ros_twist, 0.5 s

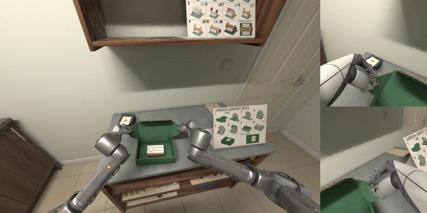R 617 -139 195, 46 57 -68, 75 -66 -5, 0, tips 18 47 132, 28 59 134, 6 61 135, -12 59 130. L 604 171 194, 51 -53 -68, -69 -72 5, 0, tips 18 -44 133, 25 -57 135, 5 -57 135, -11 -57 130. Base. Camera 140 -3 716, 81 -2 -59, -3 -100 0

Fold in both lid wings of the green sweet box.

right_twist: {linear: {x: -0.028, y: 0.069, z: 0.001}, angular: {x: -0.02, y: -0.01, z: -0.29}}
right_gripper: {position: 0.000}
right_thumb: {thumb_x: -0.008, thumb_y: -0.067, thumb_z: 0.040}
right_index: {index_x: 0.015, index_y: 0.038, index_z: 0.020}
right_middle: {middle_x: -0.001, middle_y: 0.023, middle_z: 0.011}
right_ring: {ring_x: -0.001, ring_y: 0.009, ring_z: 0.003}
left_twist: {linear: {x: -0.022, y: -0.070, z: 0.002}, angular: {x: 0.02, y: 0.01, z: 0.29}}
left_gripper: {position: 0.000}
left_thumb: {thumb_x: -0.008, thumb_y: 0.077, thumb_z: 0.044}
left_index: {index_x: 0.009, index_y: -0.046, index_z: 0.024}
left_middle: {middle_x: 0.001, middle_y: -0.025, middle_z: 0.012}
left_ring: {ring_x: 0.000, ring_y: -0.008, ring_z: 0.004}
cmd_vel: {linear: {x: 0.000, y: 0.000}, angular: {z: 0.000}}
